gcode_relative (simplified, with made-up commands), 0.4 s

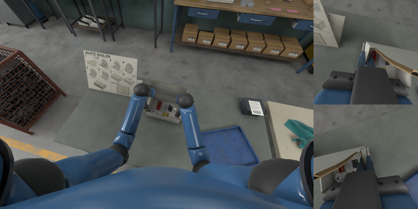R 555 -176 160, 56 -17 -81, -31 -95 -1, 7. L 617 42 160, 56 -15 -81, -25 -97 1, 7. Base. Head 0 58. Camera 101 0 841, 53 0 -85, 0 -100 0

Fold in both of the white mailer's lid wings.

T1 G91 G1 X-19.2 Y5.6 Z-22.1 A-4.1 B-14.9 C0.2 S0.5
T2 G91 G1 X-19.7 Y5.2 Z-22.6 A-4.5 B-14.6 C1.1 S0.0
